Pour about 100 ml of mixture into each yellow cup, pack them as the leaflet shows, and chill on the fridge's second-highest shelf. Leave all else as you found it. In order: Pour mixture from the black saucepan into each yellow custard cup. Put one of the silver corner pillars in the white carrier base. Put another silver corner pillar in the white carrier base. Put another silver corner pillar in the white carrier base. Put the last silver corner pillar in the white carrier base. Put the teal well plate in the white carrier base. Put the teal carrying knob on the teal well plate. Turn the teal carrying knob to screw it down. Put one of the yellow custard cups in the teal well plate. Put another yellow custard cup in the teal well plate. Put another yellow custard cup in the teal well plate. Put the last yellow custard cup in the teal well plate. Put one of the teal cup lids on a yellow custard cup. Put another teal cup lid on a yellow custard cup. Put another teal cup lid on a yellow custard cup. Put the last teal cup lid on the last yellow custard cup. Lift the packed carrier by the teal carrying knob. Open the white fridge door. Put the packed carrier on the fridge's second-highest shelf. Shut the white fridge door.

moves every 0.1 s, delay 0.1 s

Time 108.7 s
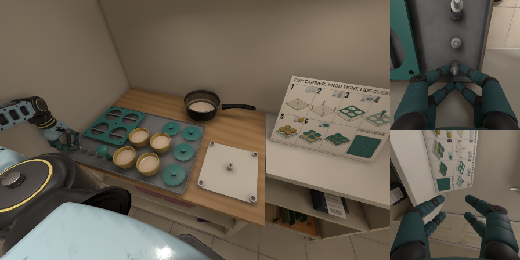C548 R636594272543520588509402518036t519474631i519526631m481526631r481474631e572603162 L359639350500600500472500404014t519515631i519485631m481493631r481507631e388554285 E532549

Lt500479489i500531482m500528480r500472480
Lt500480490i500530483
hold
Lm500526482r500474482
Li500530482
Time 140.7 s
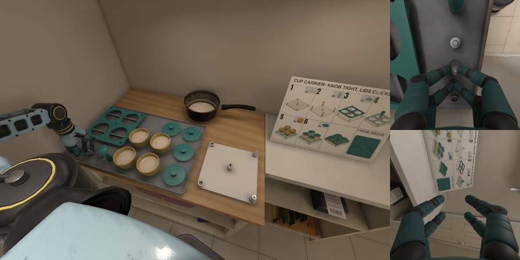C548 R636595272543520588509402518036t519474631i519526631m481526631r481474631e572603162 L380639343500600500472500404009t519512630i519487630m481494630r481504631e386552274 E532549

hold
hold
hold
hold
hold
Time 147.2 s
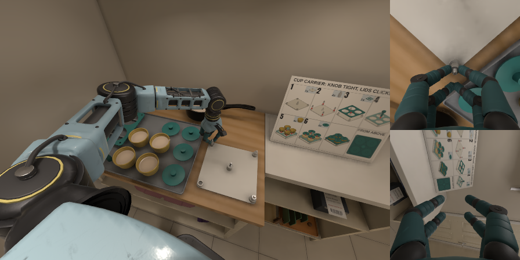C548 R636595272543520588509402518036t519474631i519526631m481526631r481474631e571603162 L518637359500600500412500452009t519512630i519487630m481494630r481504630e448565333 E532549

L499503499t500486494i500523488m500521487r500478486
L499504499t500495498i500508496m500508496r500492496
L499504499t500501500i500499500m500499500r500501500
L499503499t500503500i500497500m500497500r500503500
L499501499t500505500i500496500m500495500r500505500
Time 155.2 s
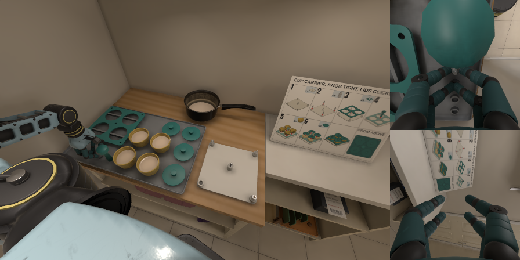C548 R636594272543520588509402518036t519474631i519526631m481526631r481474631e572603163 L391639340500600500471500404009t519513629i519488630m481493629r481503629e386551271 E532549

L500489499
L501478500
L503468501
L511460506
L520457512e500500502
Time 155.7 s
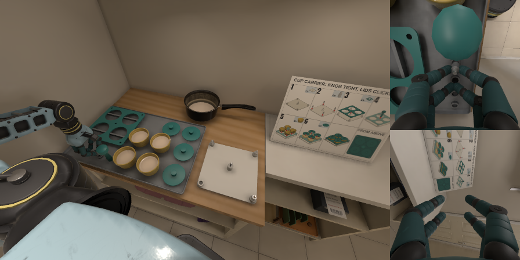C548 R636594272543520588509402518036t519474631i519526631m481526631r481474631e572603163 L391633340500600500471500404009t519513629i519488630m481493629r481503629e385550269 E532549

L532460517500501500500e501500511
L541466518500502500500e502502519
L551475510500506500500e502500518
L558483499500510500500e502501515
L562492487500514500500e501499509
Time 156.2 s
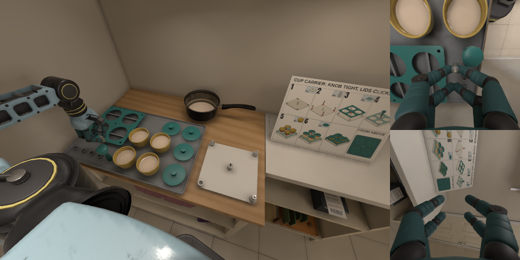C548 R636594272543520588509402518036t519474631i519526631m481526631r481474631e572603162 L407616346500600500468500405008t519513629i519488630m481493629r481503629e386549274 E532549

L564497479500516499500e502499510
L565501475499516499500e502500513
L565502474499517499500e503503518
L564502474499517499500
L564502474500517499500
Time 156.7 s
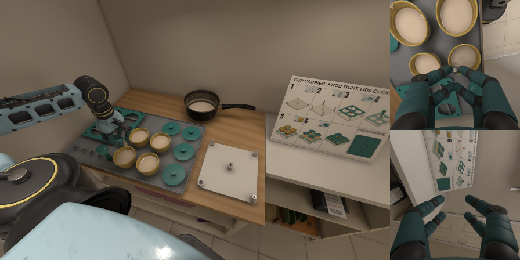C548 R636594272543520588509402518036t519474631i519526631m481526631r481474631e572604163 L431616339499600500450500414008t519513629i519488630m481493629r481503629e386549278 E532549

L565503473500517499500
L565503473500517499500
L565503473499517499500
L564502474499517499500
L565503473499517499500
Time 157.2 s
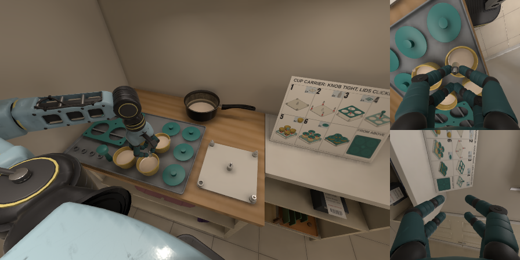C548 R636595272543520588509402518036t519474631i519526631m481526631r481474631e572604163 L461617327499600500428500431008t519513629i519488630m481493629r481503629e394551299 E532549

L565503473500517499500
L564506474500516499500
L561511476500513499500e556511551
L555517480499510499500e556512542
L548522483500506499500
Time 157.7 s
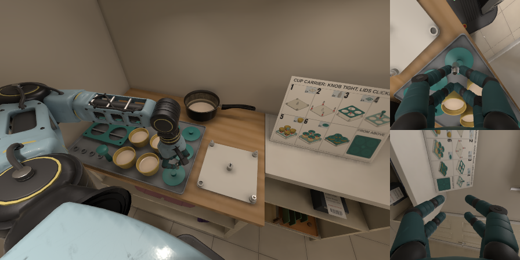C548 R636595272543520588509402518036t519474631i519526631m481526631r481474631e571604163 L488620317499600500414499448008t519513629i519488630m481493629r481503629e415557322 E532549

L540525487500504499500
L533525489
L524521492t500483492i500529482
L516515495
L509508497
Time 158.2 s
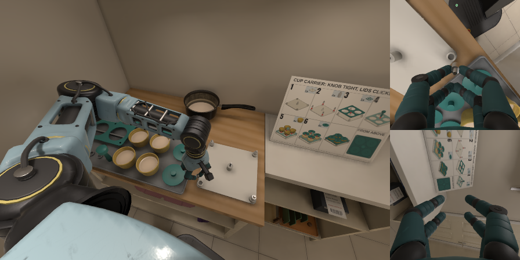C548 R636595272543520588509402518036t519474631i519526631m481526631r481474631e571603162 L503630312499600500412499452008t519513629i519488630m481493629r481503629e431563329 E532549

hold
hold
hold
hold
hold
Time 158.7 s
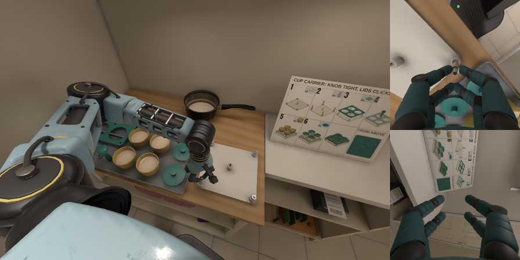C548 R636595272543520588509402518036t519474631i519526631m481526631r481474631e571603162 L505631312500600500412500452008t519513629i519488630m481493629r481503629e432563330 E532549

L498500500
hold
hold
hold
L499500499
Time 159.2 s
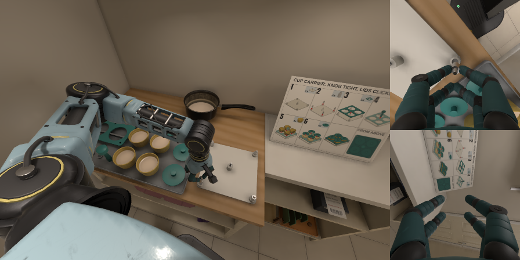C548 R636595272543520588509402518036t519474631i519526631m481526631r481474631e571603162 L504631312500600500412500452008t519513629i519488630m481493629r481503629e431563329 E532549

hold
hold
L499503499
L500507499
L500511500
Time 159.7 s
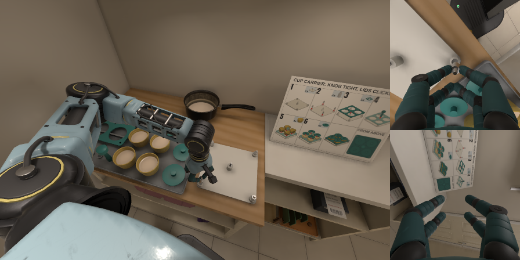C548 R636595272543520588509402518036t519474631i519526631m481526631r481474631e571603162 L504632312500600500412500452008t519513629i519488630m481493629r481503629e431564329 E532549

L500513500
L500512500
L500510499
hold
hold
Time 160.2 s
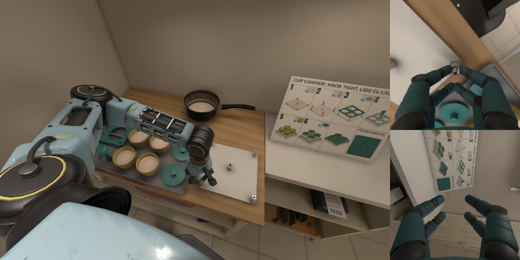C548 R636595272543520588509402518036t519474631i519526631m481526631r481474631e571603162 L505636312500600500412500452008t519513629i519488630m481493629r481503629e432565329 E532549

hold
hold
L499502499
L499503499t500487495i500523488m500520489r500481488
L499505499t500495499i500508497m500507497r500493497
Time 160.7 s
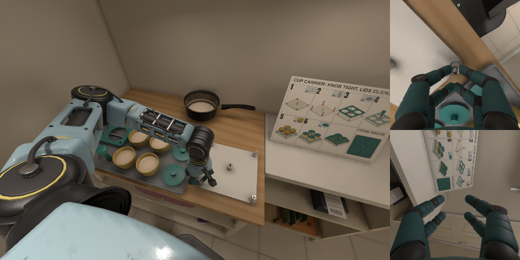C548 R636595272543520588509402518036t519474631i519526631m481526631r481474631e571603162 L505637312500600500412500452008t519513629i519488630m481493629r481503629e432566329 E532549

L500504499t500501500i500499500m500499500r500501500
L500503499t500503500i500497500m500497500r500503500
Lt500505500i500495500m500495500r500505500
L499496499t500508500i500493500m500490501r500513501
L499491500t500507501m500490501r500513501
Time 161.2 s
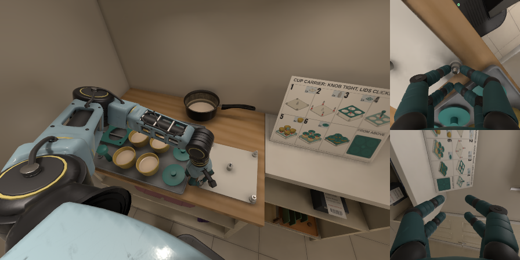C548 R636595272543520588509402518036t519474631i519526631m481526631r481474631e571603162 L505639312500600500412500452015t519516630i519485631m481490630r481506629e433566329 E532549

L499482500t500502501m500492501r500511501
L499474500r500507501
L496466502m500497500
L491463506t500506500i500494500m500492500r500508500e487480499
L482467514t500510500i500490500m500489500r500511500
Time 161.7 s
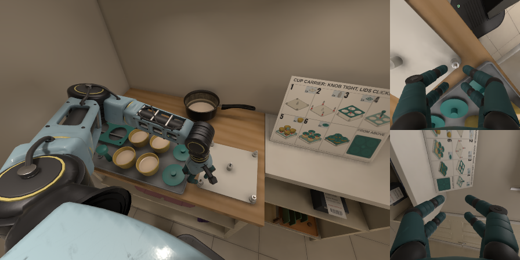C548 R636595272543520588509402518036t519474631i519526631m481526631r481474631e571603162 L504629313500600500412500452026t519521631i519479631m481480631r481520631e430562329 E532549

L473476522
L463486530
L456493536i500497500
L452496539
L451497540
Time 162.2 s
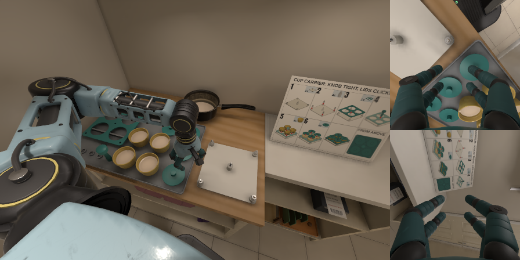C548 R636594272543520588509402518036t519474631i519526631m481526631r481474631e571603162 L493621322500600500412500453045t519531631i519470631m481470631r481530631e417557323 E532549

L452496540
L452496540
L452497540
L452497540
L452497540
